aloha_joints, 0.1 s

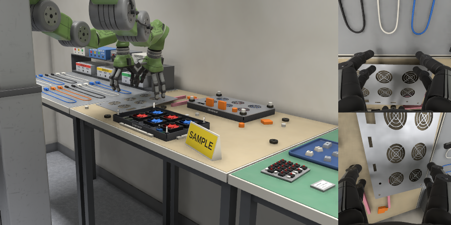R joints -36 26 38 28 40 -94 -28, 539 195 72, 6 29 -95, -2 96 29, 126, tips 18 -74 146, 18 74 146, -18 74 147, -18 -74 147. L joints 21 2 53 41 143 114 -59, 540 369 55, 6 1 -100, 100 0 6, 83, tips 18 50 147, 18 -50 147, -18 -49 146, -18 50 146. Torso joints 752. Base. Camera -424 -1016 382, 64 72 -26, 75 -66 1
[0.366, 0.041, 0.934, 0.717, 2.500, 1.995, -1.023, 0.66, 0.018, 0.050, 0.147, 0.018, -0.050, 0.147, -0.018, -0.049, 0.146, -0.018, 0.050, 0.146, -0.623, 0.446, 0.655, 0.492, 0.701, -1.638, -0.489, 1.00, 0.018, -0.074, 0.146, 0.018, 0.074, 0.146, -0.018, 0.074, 0.147, -0.018, -0.074, 0.147, 0.752, 0.000, 0.000, 0.000]

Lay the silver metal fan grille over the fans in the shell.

[0.367, 0.060, 0.888, 0.709, 2.527, 1.941, -0.997, 0.67, 0.018, 0.050, 0.147, 0.018, -0.050, 0.147, -0.018, -0.050, 0.146, -0.018, 0.050, 0.146, -0.623, 0.472, 0.601, 0.480, 0.680, -1.585, -0.518, 1.00, 0.018, -0.074, 0.146, 0.018, 0.074, 0.147, -0.018, 0.074, 0.147, -0.018, -0.074, 0.147, 0.752, 0.000, 0.000, 0.000]
